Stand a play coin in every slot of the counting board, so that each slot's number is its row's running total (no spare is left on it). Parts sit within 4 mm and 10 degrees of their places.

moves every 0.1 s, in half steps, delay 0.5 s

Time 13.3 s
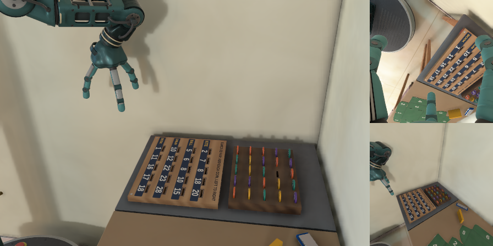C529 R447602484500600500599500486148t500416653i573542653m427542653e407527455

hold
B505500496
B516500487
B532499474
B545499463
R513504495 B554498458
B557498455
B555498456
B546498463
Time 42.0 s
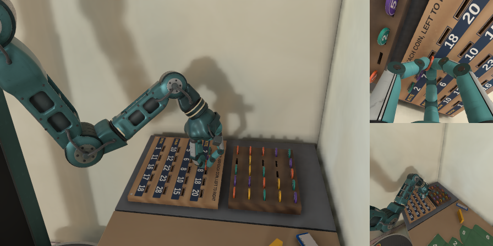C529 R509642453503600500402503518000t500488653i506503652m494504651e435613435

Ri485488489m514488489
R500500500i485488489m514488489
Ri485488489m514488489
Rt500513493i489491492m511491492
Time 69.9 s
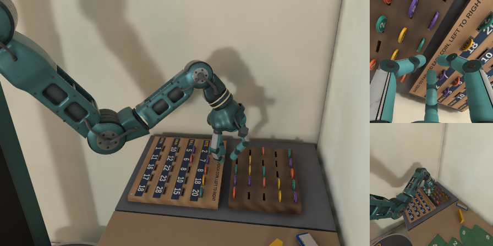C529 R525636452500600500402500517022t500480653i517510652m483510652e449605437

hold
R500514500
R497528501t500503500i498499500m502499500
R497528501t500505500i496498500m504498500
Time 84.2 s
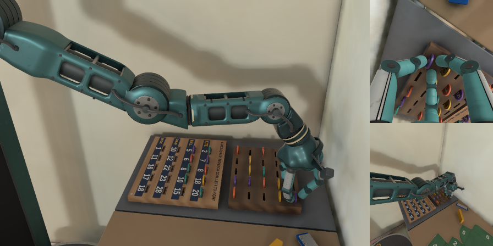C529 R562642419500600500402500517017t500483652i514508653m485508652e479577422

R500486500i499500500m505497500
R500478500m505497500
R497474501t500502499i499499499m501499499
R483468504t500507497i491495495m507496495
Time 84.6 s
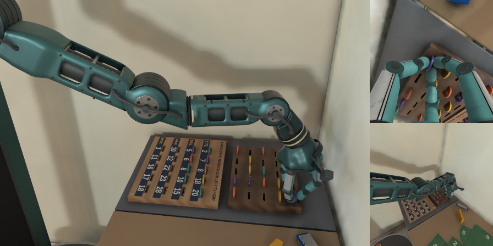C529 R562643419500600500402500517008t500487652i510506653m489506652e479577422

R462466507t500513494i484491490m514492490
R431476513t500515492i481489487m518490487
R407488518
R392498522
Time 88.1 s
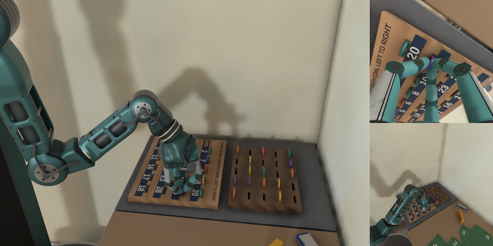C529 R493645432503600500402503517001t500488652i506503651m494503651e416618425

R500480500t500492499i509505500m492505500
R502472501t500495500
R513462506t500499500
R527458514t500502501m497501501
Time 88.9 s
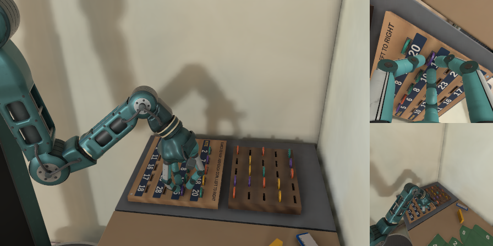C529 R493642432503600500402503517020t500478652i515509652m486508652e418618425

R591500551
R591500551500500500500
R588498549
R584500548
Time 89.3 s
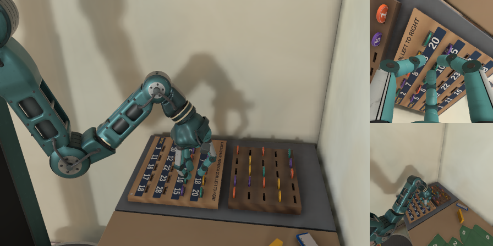C529 R503635438502600500402502517022t500480653i517510652m483510653e431615429

R572502540
R558504532500500500500
R537508521
R521510511
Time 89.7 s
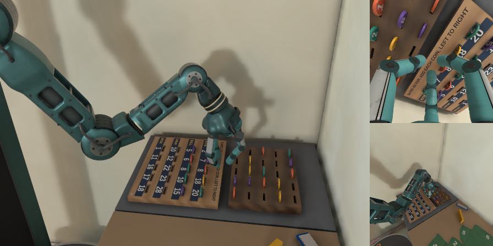C529 R523635449500600500402500517022t500480652i517510652m483510653e448606435

R509508504
hold
hold
hold
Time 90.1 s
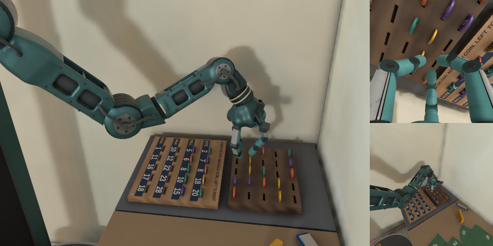C529 R538636458499600499402500517022t500480652i517510652m483510653e461596441

R498516499
R497530501t500503500i499499501m503498500
R497530501t500505500i497498501m505497500
R500520500i496498500
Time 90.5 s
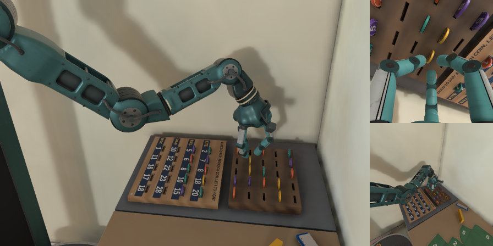C529 R541637459500600500402500517022t500480652i517510652m483510653e463593442

Rt500505500i495497500m505497500
Rt500505500i495497500m505497500
R500500500t500505500i495497500m505497500
Rt500501500i495497500m505497500
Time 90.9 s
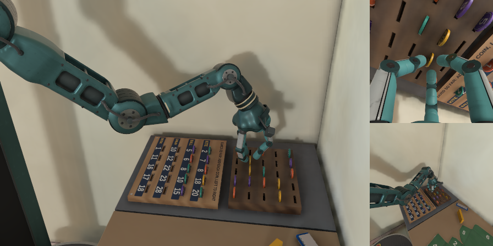C529 R541641459500600500402500517020t500482652i517510653m484509653e462594442

R500494500t500504498i495497497m505497497
R500488500t500510495i489494493m511493492
R500478500t500516491i484491488m517490487
R497472501t500517490i485491489
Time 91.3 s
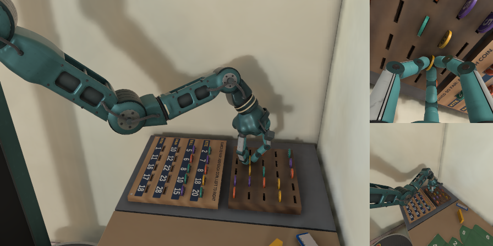C529 R541643459500600500402500518008t500488653i512507653m490506653e462595442

R484466506i486491491m515491490
R465464515t500516491i487491491m514491490
R438476527500500500500i487491491m514490490
R416490537i487491491m514490490
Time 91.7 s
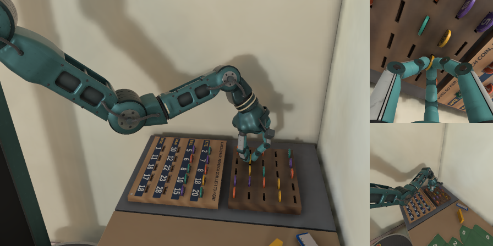C529 R541641459500600500402500517002t500488653i507504651m494504652e462595442

R405498543500500500500i487491491m514490490
R402500544i487491491m514490490
R400500543500500500500i488491491m514489490
R400502543i488490491m513489490
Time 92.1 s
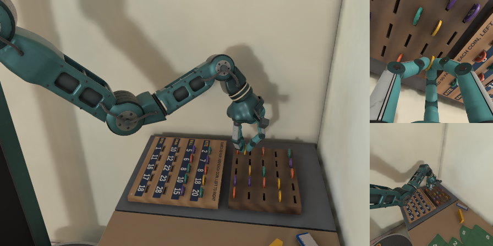C529 R536634461500600500402500518001t500488652i507504651m494503651e460596443

R402504544500500500500t500517491i488490492m513489491
R407508542i488490492m513489491
R425522532500500500500i488490492m513489491
R449536521i488490491m513488490
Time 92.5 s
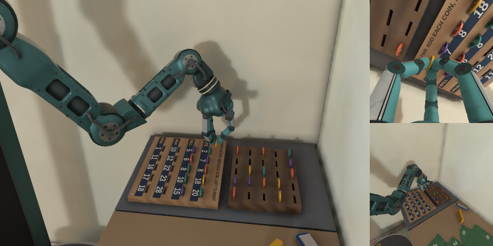C529 R515633470501600500402501518001t500488652i507504651m494503651e447604445

R475538511i489489491m513488490
R492528503i489489491m512488490
R499516502t500517490i489489491m512488490
R500506500500500500500i489489492m512487490
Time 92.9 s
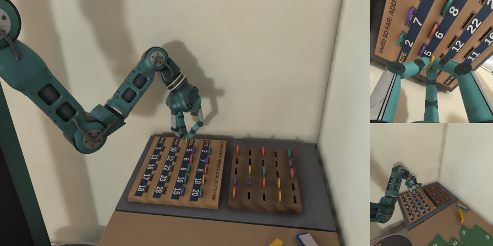C529 R495634479503600500402503517001t500488652i507504651m494503651e434610446

R500500500i490489492m512487490
Ri490489492m512487490
Ri490489492m511487490
R502506501i490489492m511487490
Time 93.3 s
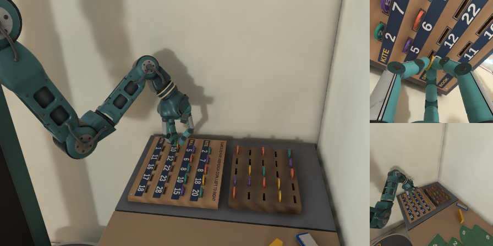C529 R490641481502600500402502518001t500488652i507504651m494503651e428613444

R502514501t500518490i490489492m511487490
R500518500i491489492m511487491
R500516500i491489492m511487491
Ri491489493m511487491
Ri491488493m510487491
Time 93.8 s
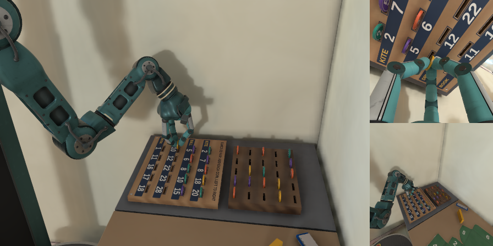C529 R490642481503600500402503518001t500488652i507504651m494503651e427613444

Ri491488493m510487491
Ri491488493m510487491
Rt500514493i493492495m509491494
R500502500t500505498i498497498m503496498
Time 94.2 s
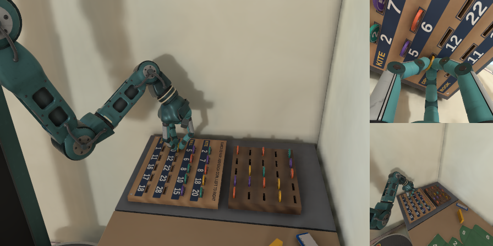C529 R490645482502600500402502518001t500489652i507504651m494503651e427613443

Rt500499500i501500500m499500500
R501502498i501501500m499501500
Rt500499500i502501500m498501500
R500498500t500498499
R500492500t500495499i506503500m493504500
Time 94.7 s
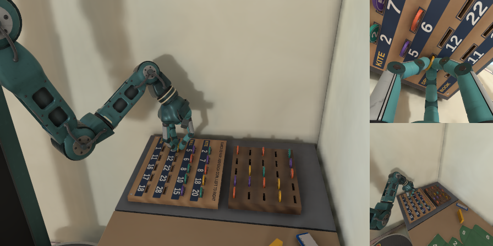C529 R490645482502600500402502518001t500488652i507504651m494503651e427613443

R500480500t500493499i508504500m490506500
R503470499t500495500i507504501
R512462492t500499500m496503501
R524458484
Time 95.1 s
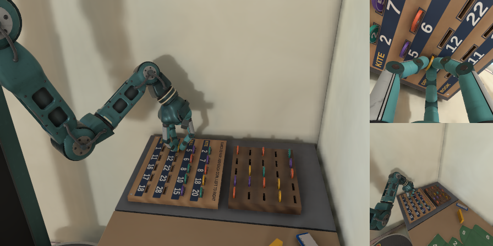C529 R490645481502600500402502518006t500486653i509505651m492505652e427614443

R549468469
R572484455499500502500
R587494446
R590498444
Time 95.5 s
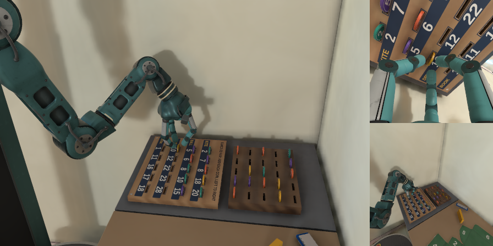C529 R490642481503600500402503518021t500479652i515509652m484509652e428613444

R590500444500500500500
R590500445
R590500445
R588500445500500500500
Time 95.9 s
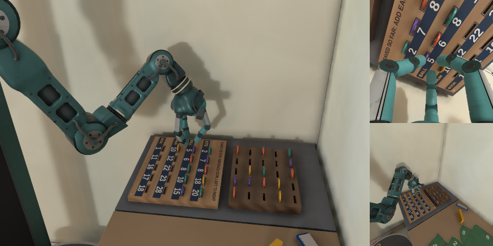C529 R502635474502600500402502518022t500480652i517510652m483510653e435610445

R588498445
R584498447
R572502455
R557504464500500500500
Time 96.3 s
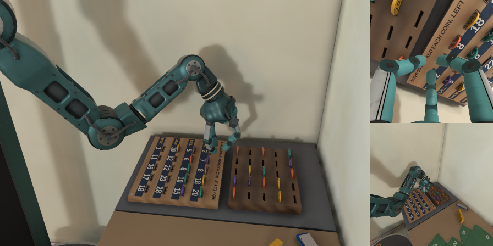C529 R520635463501600500402501518022t500480652i517510652m483510652e447605442

R536508477
R521510487501500498500
R509508495
R503502499
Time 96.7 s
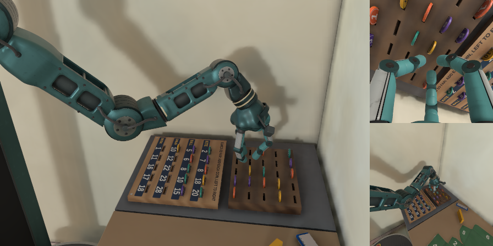C529 R541635450500600500402500518022t500480652i517510652m483510652e460597438

hold
hold
R499514502
R499528502t500502500i498499500m502499500
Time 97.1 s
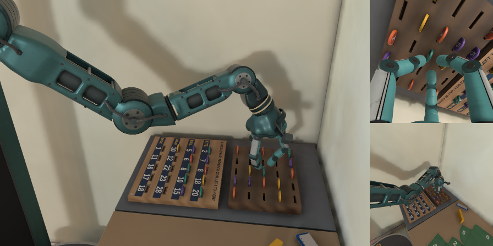C529 R548637446500600500402500518022t500480652i517510652m483510652e467591436

R498530499t500504500i496498500m504497500
R500522500t500504500
Rt500504500i496498500m505497500
R500502500t500504500i496498500m505497500
Rt500504500i496498500m505497500
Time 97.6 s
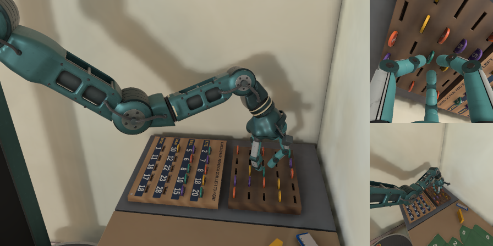C529 R548639446500600500402500517022t500480652i517510652m483510653e467591436

Rt500504500i496498500m505497500
R500492500t500499500i496497500m503498500
R500486500t500499500i495497500m500500499
R500478500i495497500
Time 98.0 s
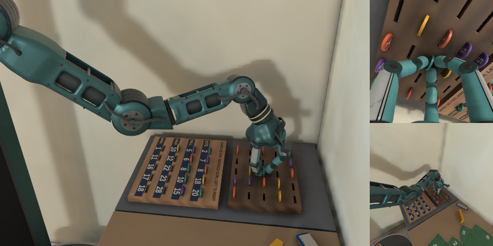C529 R548643446500600500402500518012t500485652i513507652m488507653e466592436

R497474501t500505498i496498497m506497497
R484468506t500511495i490494493m513492493
R466466513t500516492i484491488m519489488
R441474524t500516491i483490487m519489487
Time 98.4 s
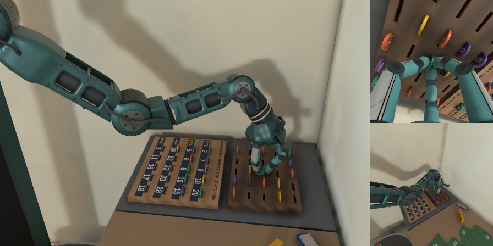C529 R548642446500600500402500518006t500486653i509505653m491505653e466592436

R420488533i483490487
R407498538500500500500t500515492m518490488
R402500538
R400500539500500500500
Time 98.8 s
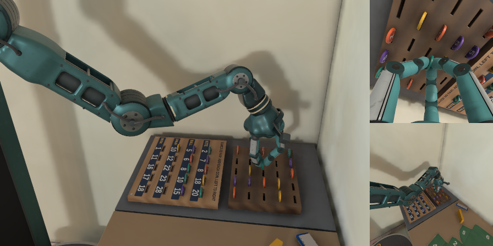C529 R546636447500600500402500518001t500487652i506504652m494504652e466592436

R402500540
R402502540
R402502540498500499500
R402504540
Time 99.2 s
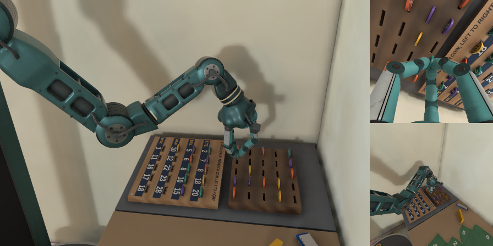C529 R528633454501600500402501518000t500488652i506503652m494503652e455601438

R410510537
R431524529
R454538519
R478536510
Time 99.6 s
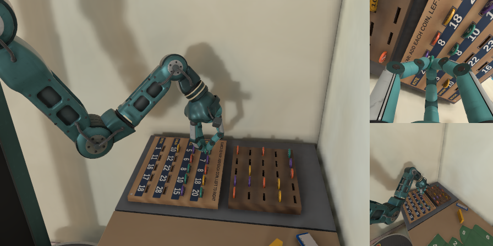C529 R507633462502600500402502517000t500488652i506503652m494503652e440610440

R492528503
hold
R500504500
hold
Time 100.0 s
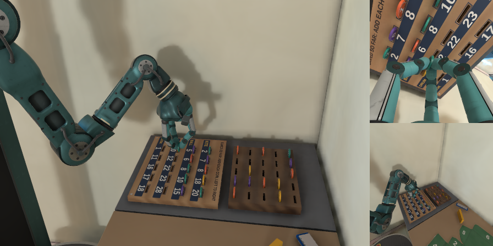C529 R490637469503600499402503517000t500488652i506503652m494503652e427614439

hold
R500508500
R500516500
R500518500
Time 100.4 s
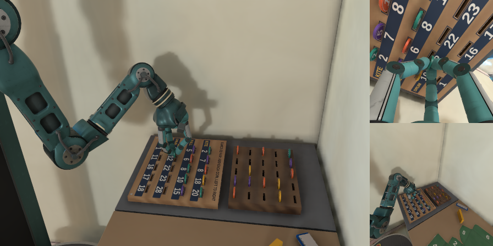C529 R488642470502600499402502517000t500488652i506503652m494503652e423616437

R500514500
R500510500
R500504500
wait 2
R500500500t500508496i491495494m510494494
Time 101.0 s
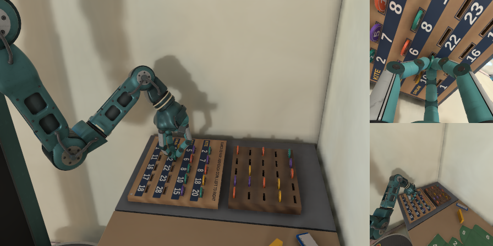C529 R488644470502600500402502517000t500488652i506503652m494503652e422616436

R500502500t500500501i499500500m501500500
Rt500499500i501500500m499500500
Rt500499500i501501500m499501500
R500498500t500498499i502501499m498501499
R500492500t500498499i502501499m498501499
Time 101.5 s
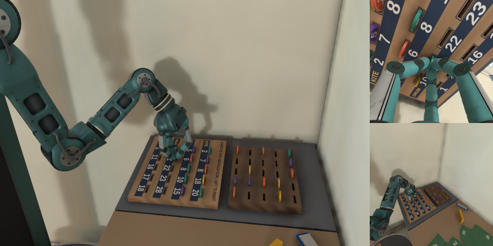C529 R488645470502600499402502517000t500488652i506503652m494503652e422616436

R500480500t500492499i509505500m491505500
R503470499t500493500m491505501
R512462492t500497500
R526460485i503502501
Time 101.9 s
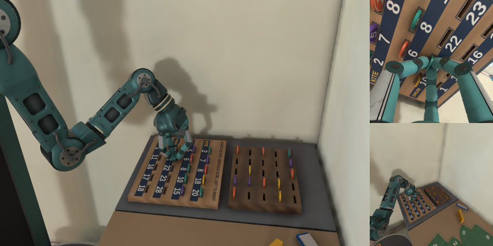C529 R488646470502600499402502517005t500486653i508504652m492504652e422616436

R550470472t500502500
R570482461
R584494452
R590498450500500500500
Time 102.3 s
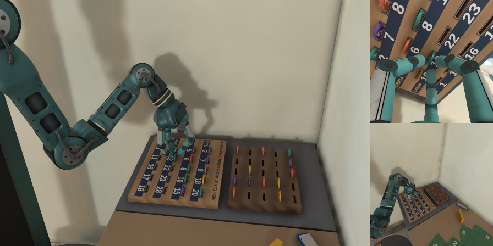C529 R488641469502600500402503517021t500478652i515509652m485509652e423616437

R591500448
R590500450500500500500
R590500450
R590498450500500500500
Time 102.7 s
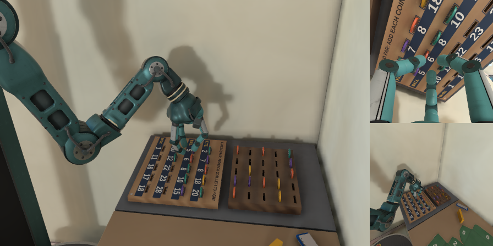C529 R500635463502600500402502517023t500480652i517510653m483510652e431613439

R588498449
R588500449
R587500451
R584500454500502500500
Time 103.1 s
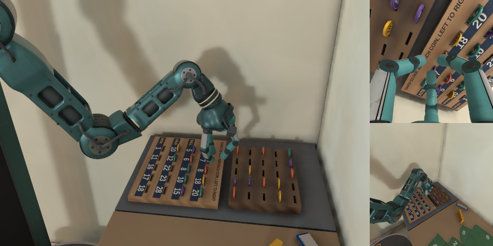C529 R520635452501600500402501517023t500480652i517510653m483510652e444608437

R572502462
R555504470501500498500
R537508479
R521510487
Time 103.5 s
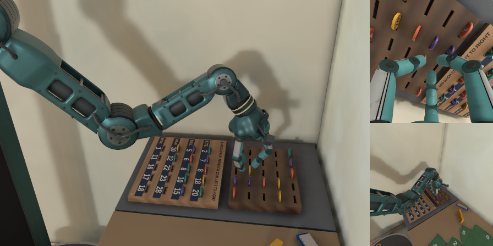C529 R539635441500600500402500517023t500480652i517510653m483510652e458600434

R509508495
hold
hold
hold
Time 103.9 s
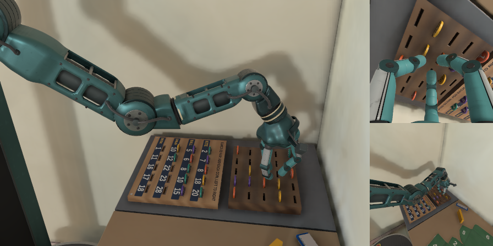C529 R552636434499600500402499518023t500480652i517510653m483510652e470588430

R499514502
R499526502t500502500i497498500m502499500
R499528502t500504500i495497500m504498500
R500520500
R500512500t500504501i495497500m504497500
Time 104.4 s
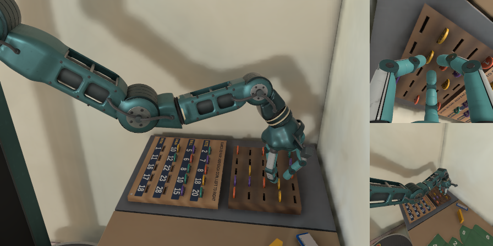C529 R555637432500600500402500518023t500480652i517510653m483510652e472586429

Rt500504501i495497500m504497500
Rt500505500i495497500m504497500
R500498500t500506500i495497500m505497500
R500492500t500501499i499499499m505497499
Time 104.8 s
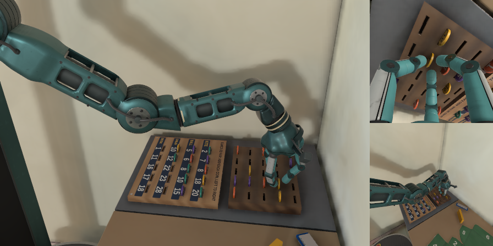C529 R555641432500600500402500518019t500482652i515509653m484509653e472587429

R500486500m505497499
R500478500t500503498i497498498
R497474501t500510496i491494495m506496496
R484468506t500516493i484490491m512493491
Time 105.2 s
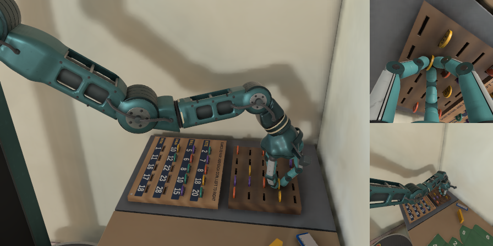C529 R555643432500600500402500518008t500487653i510506653m489506653e472587429

R468466512t500519490i480488487m518490487
R443476521t500518491
R421488531
R406496535
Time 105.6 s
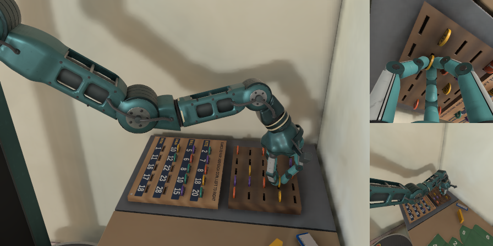C529 R555640432500600500402500518005t500487653i509505653m492504653e472587429

R403500536500500500500
R403502536
R403502536
R401502537499500502500
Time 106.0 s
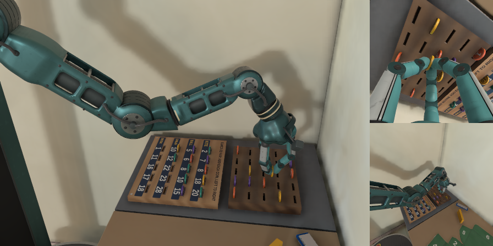C529 R548634435501600500402501518000t500488653i506503652m494504651e467592430

R401502537
R402500538500500500500
R403502536
R406506535
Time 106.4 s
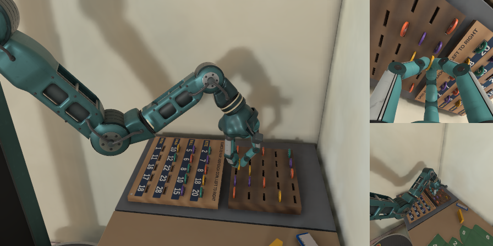C529 R528633442502600500402502518000t500489653i506503652m494504651e451604433

R411510533499500502500
R431524527
R455536517500500500500
R479536508
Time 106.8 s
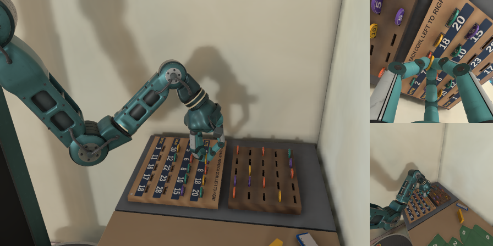C529 R507633450502600500402502518000t500489653i506503652m494504651e436612434

R493528501
R500514500
hold
Rt500518490i482489487m516490489
